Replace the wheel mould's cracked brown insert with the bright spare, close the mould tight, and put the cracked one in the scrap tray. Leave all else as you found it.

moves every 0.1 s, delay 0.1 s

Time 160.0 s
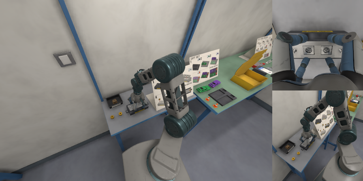C548 R505680371500600500406500533078t500451657i549500657m500548657r452500657e534561333

hold
Ri467499489r532499489
Ri467499489r532499489
Ri467499489r532499489
R500500500t500512498i481499496m500482496r519499496
Rt500501500i498500500m500498500r502500500
Rt500498500i502500500m500502500r498500500
Rt500496500i504500500m500504500r496500500
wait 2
Rt500499500i501500500
hold
R500498499
R500493499
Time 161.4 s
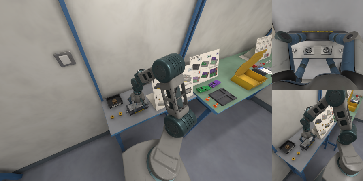C548 R505680371500600500406500533087t500447657i553500657m500552657r447500657e534561333

R499485499m500501500r499500500
R497476498501499500500
R490474495503496502500m500501500r499500500
R479480488505492504500m500501500
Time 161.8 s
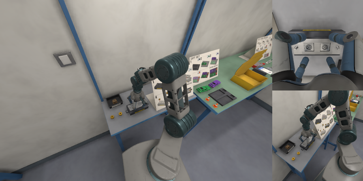C548 R503673370499600501405499532087t500446657i553500657m500553657r447500657e537558327

R466489480508488505500r499500500
R455496473511484506500i501500500m500501500
R449499470513481506500
R450501471513482505500
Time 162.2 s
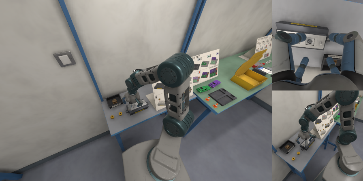C548 R488669361490599513401488512088t500446657i554500657m500554657r446500657e534555319

R458503476511485504500
R471506483508489503500
R484506490505494502500
hold
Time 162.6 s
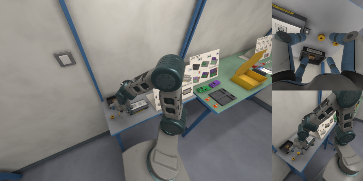C548 R472670352481595525402483490088t500446657i554500657m500554657r446500657e527555316

hold
hold
R500500500
Rt500505500i495500500m500495500r505500500
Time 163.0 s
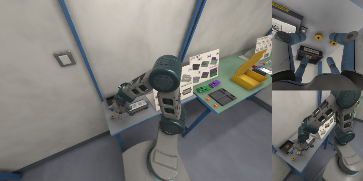C548 R471671352481595525402483489088t500446657i554500657m500554657r446500657e527555316

R499502501499500499500t500512500i488500500m500488500r512500500
R499504502497500498500i488500500r512500500
R499508503493502496500t500511500i488500500m500488500r512500500
R498511503490503493500t500511500i488500500m500488500r512500500
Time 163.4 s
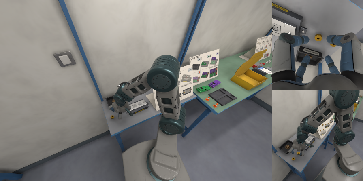C548 R471673352484596521401486491065t500458657i543500658m500543657r458500657e524556318

R497514504488504492500t500511500i488500500m500488500r512500500
R497515504487504491500t500501500i496500499m500497499r503500499
R498515504489504492500t500508498i486500496m500487496r513500496
R498515503492502495500t500501500i497500499m500498499r502500499
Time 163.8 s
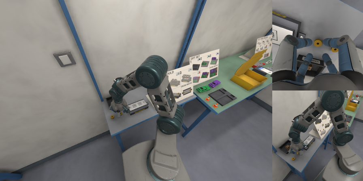C548 R470679353497600504400497498047t500466657i532500657m500533656r467500656e514561326

R499515502495501497500t500510498i486500496m500486496r514500496
R500515501t500500501i502500502m500501502r499500502
R500512500t500504499i494500499m500495499r505500499
R500509500t500498502i505500503m500505503r495500503
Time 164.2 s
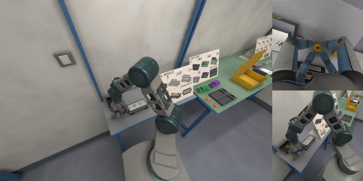C548 R470685354500600500400500499035t500472656i526500656m500526656r474500656e509565330

R500506500
R500504500i505500502
R500502500t500499500
hold
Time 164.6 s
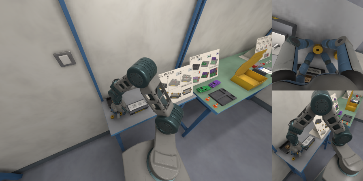C548 R470687354500600500400500499039t500471658i529500658m500529657r471500657e508566330

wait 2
Rt500505500i495500500m500495500r505500500
Rt500510500m500490500r510500500
Rt500507500i495500500m500495500r505500500
Rt500505500i495500500m500495500r505500500
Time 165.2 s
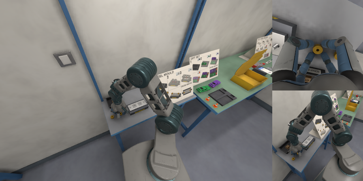C548 R470687354500600500400500499028t500477658i526500658m500524658r476500658e508566330

Rt500500499i495500500m500496500r503500500
Rt500502499i497500499m500497499r503500499
Rt500508497i490500495m500489495r511500495
Rt500513494i482500490m500481490r518500490
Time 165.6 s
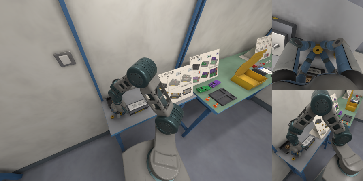C548 R470687354500600500400500499024t500479657i522500658m500521658r479500657e508566330

Rt500515493i479500488m500478487r522500488
R500496500t500512494i482500491m500481490r518500491
R500490500t500509496i487500493m500485492r514500493
R501481500
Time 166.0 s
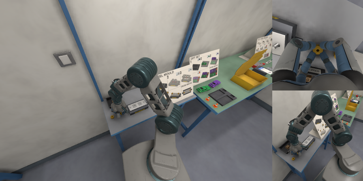C548 R470685354500600500400500499021t500480657i521500657m500520657r480500657e509565330

R501473500
R504468502500498500500
R510469505500495500500t500511495i484500492m500483491r516500492
R522477510500489500500t500512494i482500491m500481490r518500490
